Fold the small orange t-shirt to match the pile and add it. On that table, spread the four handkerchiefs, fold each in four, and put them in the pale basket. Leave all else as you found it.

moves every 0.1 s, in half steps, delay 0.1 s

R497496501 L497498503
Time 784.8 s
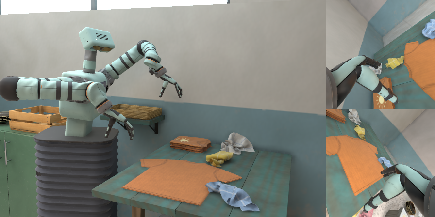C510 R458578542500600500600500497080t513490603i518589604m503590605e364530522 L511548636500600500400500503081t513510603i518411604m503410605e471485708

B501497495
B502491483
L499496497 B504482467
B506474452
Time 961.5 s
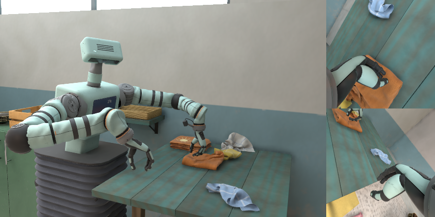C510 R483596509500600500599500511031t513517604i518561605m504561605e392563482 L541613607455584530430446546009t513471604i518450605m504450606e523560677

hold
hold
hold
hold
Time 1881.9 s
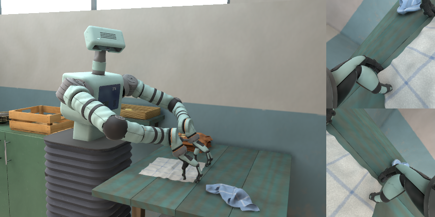C510 R534628560498600500593502464042t513512605i517566605m503567605e458564521 L551628610498600501408498538043t513488605i518434605m504433605e518568691

R498504499t500509500i500492500m500492500 L500502500t500492500i500508500m500508500
R500504500501500503500t500503500i500496500m500496500 L503502499501500503500t500494500i500506500m500507500
R500504500t500505500i500496500m500499500 Lt500495499i499504500m500501500
R498504499502500505500t501508498i500493499m500499499 L498502499501500503500t500492498i499507499m500502499
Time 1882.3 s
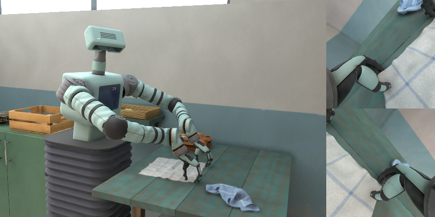C510 R534628560498600501593502464033t513517605i517564605m503562605e458564521 L552628610498600501408497538032t513482605i518437605m504439605e519567691

R500504500 L500502500t500492498
R500504500500500504500i500493499m500498500 L501502498502500505500i500507499
R498504499m500498500 L501500498i500505499m500502500
R498504499500500504500t500502500i500495500 L500500500t500498500
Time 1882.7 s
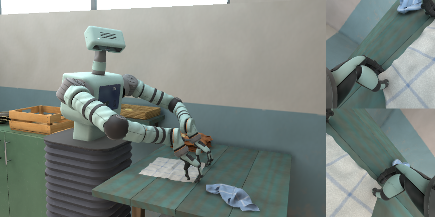C510 R535628560496600501593504464023t514525603i518560605m504560605e458564522 L553628610495600502408495538021t513475603i518443604m504441604e519567690

Ri500495500m500498500 Li500503500
Rt500502500 Lt500498500i500503500m500502500
R496504500t500502500i500495499m500498500 Lt500498500
Rt500502500i500495499 Lt500498500i500503500m500502500
Ri500495499m500498500 Lt500498500m500502500
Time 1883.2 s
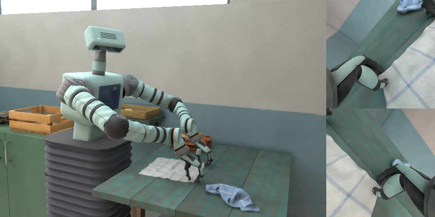C510 R535628560495600501593505463017t514527603i518557604m504557604e459564522 L553628610495600502408495538015t513472603i518446604m504443604e519567690

Rt500502500i500496500 Lt500498500i500503500m500502500
Lt500498500m500502500
R493502502500500500500t499497501i500501501m500501501 L496500500501500503500t500498500i500503500m500502500
R492502503t499491502i500506501m500505501 L493500502
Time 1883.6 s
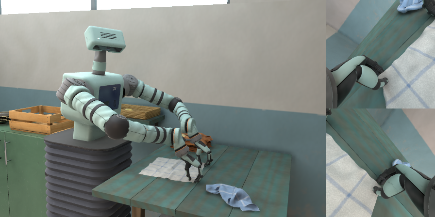C510 R535628560495600501593505463014t514528603i518554604m504556605e458564522 L553628610495600502408494538011t514470603i518449604m504446604e519567689

R492502503501500498500t499487502i500509501m500507501 L493500502501500503500t500501500i500501500
R492502503t499489501i500509501m500507501 L493500502
R492504503498500499500i500509501m500507501 L493500502501500503500t499503501i500499501m500500501
R492504503499500497500i501508500m500506500 L494500504
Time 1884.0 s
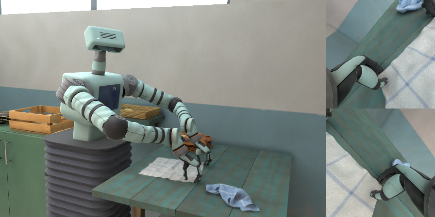C510 R534628561497600501593503463033t512516605i517561605m503562605e458564522 L552628610493600503408493538011t513471603i518449605m504446605e519567690

R494504504i501508500m500505500 L494500504501500503500t500502501i500499500
R495504502498500499500 L495502502503500503500t500505501i500496500m500499500
R494502504498500499500t501499500 L495502502i500496500
R492502503i500502501m500501501 L492502503501500503500i500495500m500498500
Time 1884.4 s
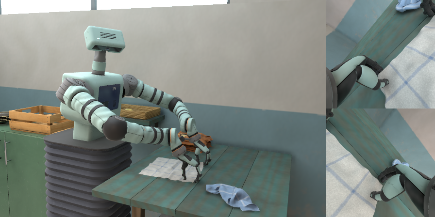C510 R533628561499600500593501463038t512516604i518568605m503567605e457565521 L551628610492600504408491538017t513475604i518447605m504445605e519566690

R495502502501500498500t501498500 Li500496501
Rt501497500i500499501m500499501 Li500497501
Ri500498500m500498500
Ri500497500
Ri500496500m500497500
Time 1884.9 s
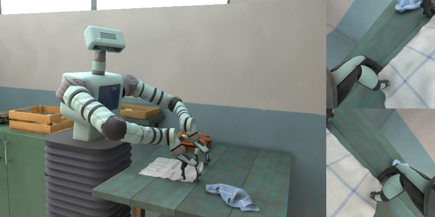C510 R533628561500600500593500463040t513514604i518568606m503566605e457565521 L550628611491600504408491538020t513477605i518445605m504444605e519566690

Rm500497500
Rt500501500i500496499m500497500 Lt500497500i500500501m500502500
R495504502t500508500i500491499m500495500 L497502501501500503500t500495500i500503501m500504501
R492504503t500510500i500488500m500495500 L495502502t500495500i500504500m500504500
R492502503499500502500t500504500i500495500m500495500 L495504502501500503500t500495500i500506500m500505500
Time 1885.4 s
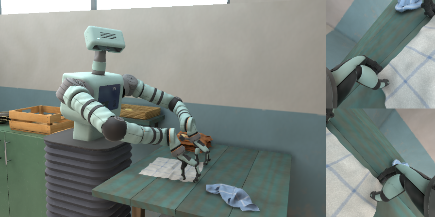C510 R532628562500600500593500463029t512518604i518559605m503561605e457565521 L550628611491599504408490538014t513473605i518445606m504447606e519566690

R493504502t501504500i500495500m500495500 L495504502t500495500i500507500m500506500e503494497
R493504502t501504500m500495500 L495502502501500503500t500495500i500506500e503494497
R492502503 L495504502t500495500i500507500m500505500
R490504503501500503500m500499499 L495504502501500503500t500495500i500508499m500506500
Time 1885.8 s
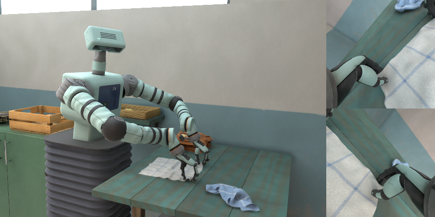C510 R531628562500600500593500463021t513523604i518557606m503555605e456565521 L550628611490599504408489538002t513467605i518453606m504453606e520565690

Rt501506498i499493498m500498499 L492504503t500495500i500507499m500506500
R493504502t501507498i499492498m500497499 L492502503503500503500t500494500i500508498m500506500
Lt500494499i500504499m500502499
L496502500t500490497i499507498m500503498
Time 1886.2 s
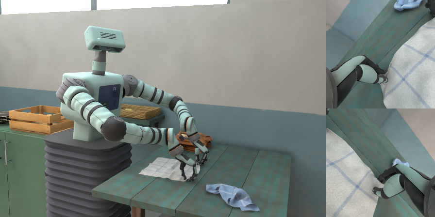C510 R530628562499600500593501463010t514529603i517551604m503553604e456565520 L549628611488599505408487538000t513467606i518456606m503458606e520565690

Ri500497500 L495502502t501485495i498510496m500506497
Lm500506498
Li499510496
Rt499499501i500499500
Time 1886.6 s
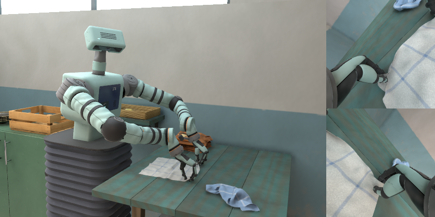C510 R530628562499600500593501463008t513530603i517549604m503552604e456565520 L549628611488599505408487538000t513466606i518457606m503460606e520565690

Rt499498501i500501500 L497502501
Rt499497501m500500501
Ri500501501
Rt500497501
Rt500497501
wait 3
R497502501501500503500t500501500i501500500m500499500
R497502501502500505500t500505499i500497499m500498499
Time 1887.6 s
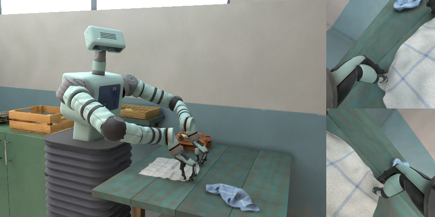C510 R530628562498600501593502463011t513527604i517549605m503552605e456565520 L549628611488599505408487538000t513466606i518457606m503460606e520565690

R495502502502498507500t500506498i500496499m500497499
R495502502502498507500
R496502500502500505500
R497500501502500505500
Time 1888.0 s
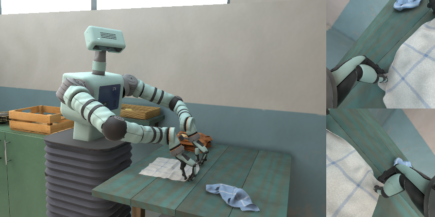C510 R530628563494600502593506464002t513533602i517546604m504549604e457565521 L549628611488599505408487538000t513466606i518457606m503460606e520565690

R497500501502500505500
Rt500501500
hold
Ri500499500m500499500
hold
Rt500501500
Rt500502500
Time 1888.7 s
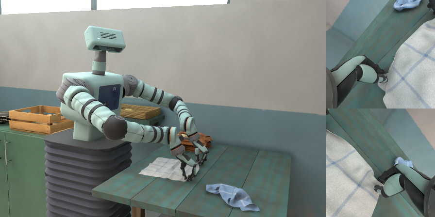C510 R530628563492600503593508464001t513533603i517545604m504548604e457564521 L549628611488599505408487538000t513466606i518457606m503460606e520565690

Ri500498500m500499500
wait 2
Rt500503499i500498499m500499500
hold
Rm500499500
R497498501 L497498501
R500494500498500499500 L497494501499500497500
R503486499499500497500 L498486499498500495500
R503478499 L498478499497500492500
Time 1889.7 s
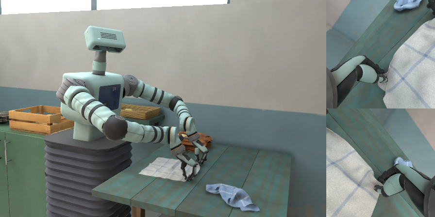C510 R530627562493600502593508464000t513533603i518546604m504547604e457564521 L549627611490599505408489538000t513466606i518457606m503460606e520565691

R498474499499500497500 L498474499497500492500
R498474499498500495500 L498474499497500492500
R498472499498500493500 L500472500497500490500
R496470500497500492500e500484494 L500472500497500490500
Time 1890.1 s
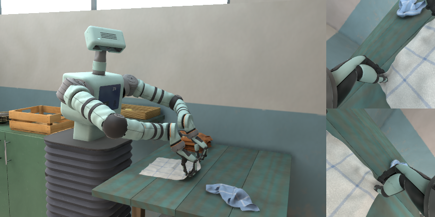C510 R531622562496600502593504464000t513533603i518546604m504547604e457562519 L549622611496600502408496538000t513466606i518457606m503460606e520563693

R496474500496500494500 L499474497497500492500
R497480501498500495500 L500480500
hold
L498494499
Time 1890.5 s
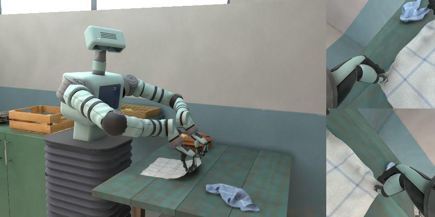C510 R530618563500600500593500464000t513533603i518546604m504547604e457559518 L550618611500600500407500538000t513466606i518457606m503460606e520562694

hold
hold
L497498501
R498496499 L500498500
R505494498501500503500 L507494498
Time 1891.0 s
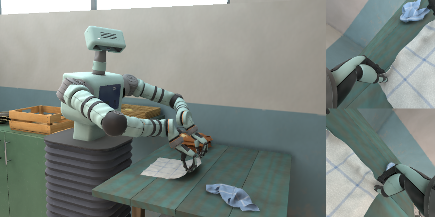C510 R531618562500600500593500464000t513533603i518546604m504547604e457559518 L550618611500600501407500538000t513466606i518457606m503460606e520562693

R514490497 L516490498501500503500
R521488495501502503500 L525488497500500504500
R524486492502502505500 L530486495500500504500
R524482492502502505500 L530484495502500505500
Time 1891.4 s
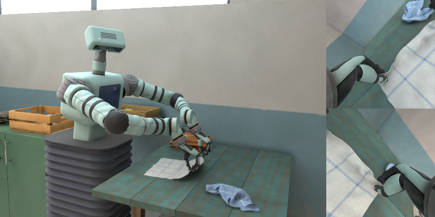C510 R535616561497600501593504463000t513533603i518546604m504547604e459558520 L555616610497600501407497538000t513466606i518457606m503460606e521560692

R523480492502502505500 L526482495503500503500
R522480493 L523478496502500501500
R519480496 L520478497
R516476498499500497500 L520476497
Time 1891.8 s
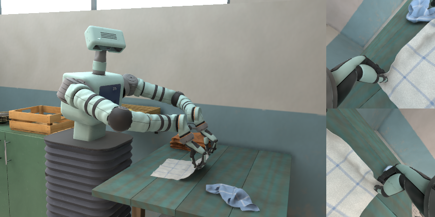C510 R540613560494600502592506462000t513533603i518546604m504547604e462555522 L561612609495600503408494538000t513466606i518457606m503460606e522557689

R516474498 L519474496499500497500
R514474497499500497500 L516474498
R514474497500500496500 L513474499499500497500
R510478497 L509476499499500497500
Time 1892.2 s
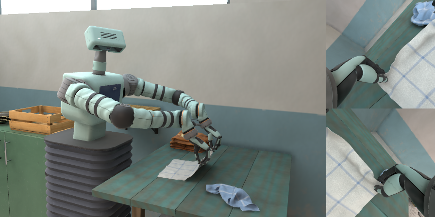C510 R544607559496600502593504462000t513533603i518546604m504547604e464553524 L565607608496600502408496538000t513466606i518457606m503460606e523555688

R504484500499500497500 L504482500499500497500
R500490500
hold
hold
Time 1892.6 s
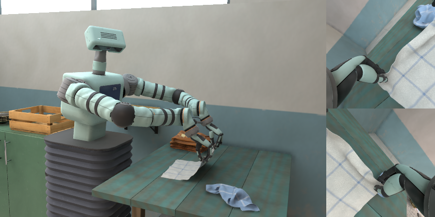C510 R545606559497600501593503462000t513533603i518546604m504547604e464552524 L566606608497600501408497538000t513466606i518457606m503460606e523554688

hold
R501498498 L501496498
R506496496 L506496496
R511496494500498500500 L510496495500498500500
R516498493 L515496495
R517496494500498500500 L517496496500498500500
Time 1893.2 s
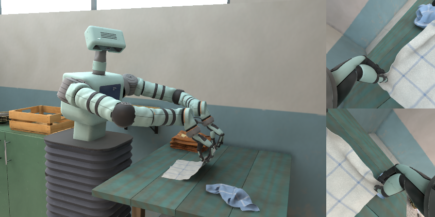C510 R548606558497600501593503463000t513533603i518546604m504547604e465552525 L568605608497600501407496537000t513466606i518457606m503460606e523554686

R516496491500498500500 L515496495
R516496491 L515498495501498498500
R516496493501498498500 L515498495501496498500
R513496494 L510496495
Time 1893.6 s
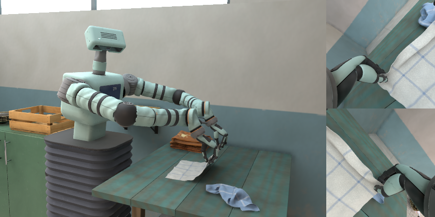C510 R552606556496600501593504464000t513533603i518546604m504547604e467552528 L573606606497600502407496536000t513466606i518457606m503460606e524554683

R508496495498498499500 L506496496
L503496499
hold
hold
